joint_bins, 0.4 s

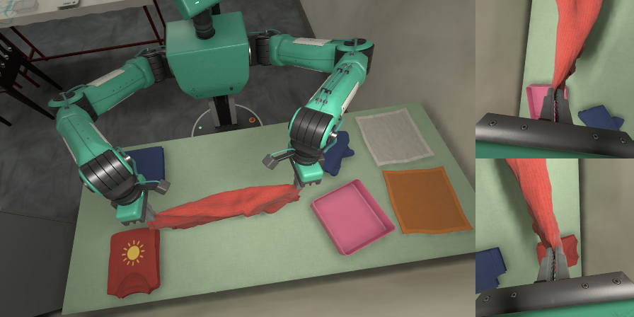R joints 115 28 -91 66 -83 96 -55, 736 -206 365, 27 0 -96, 96 6 27, 3. L joints 120 31 -96 73 101 -94 -46, 709 213 370, 27 0 -96, -96 -5 -27, 4. Torso joints 480. Base. Camera 865 58 947, -41 0 -91, 13 99 -6

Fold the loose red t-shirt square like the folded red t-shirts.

129 110 127 88 119 119 113 0 125 104 127 76 120 137 94 6 128 128 128 128
